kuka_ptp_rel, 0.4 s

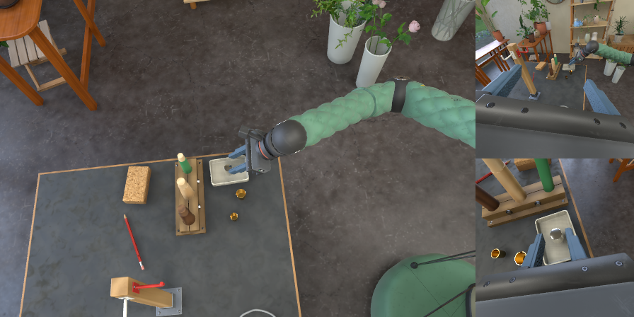R joints 38 44 -30 116 -143 80 33, 837 -290 944, 72 10 -68, 14 -99 0, 37. L joints 62 70 -34 124 -67 43 -33, 669 253 1287, 47 -85 -23, -86 -38 -34, 110. Torso joints 608. Camera 692 138 1975, 12 -39 -91, -99 -11 -8

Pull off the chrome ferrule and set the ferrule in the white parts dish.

R: PTP_REL {A1 2.95, A2 1.98, A3 2.22, A4 4.43, A5 5.08, A6 6.28, A7 1.09}
R: GRIP(75.0)
L: PTP_REL {A1 0.02, A2 -0.05, A3 -0.02, A4 -0.05, A5 -0.02, A6 0.03, A7 0.00}
